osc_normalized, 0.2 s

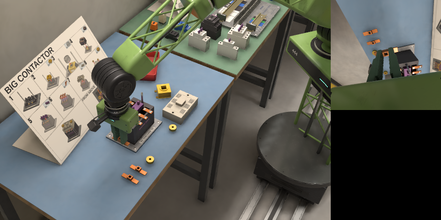R 1015 254 114, 0 0 -100, 62 -79 0, 15. Base. Camera 1154 1017 1024, -24 -66 -71, -94 34 1

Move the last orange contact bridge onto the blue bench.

[0.087, 0.185, -0.185, 0.000, 0.000, 0.000, 0.84, 0.000, 0.000, 0.000]
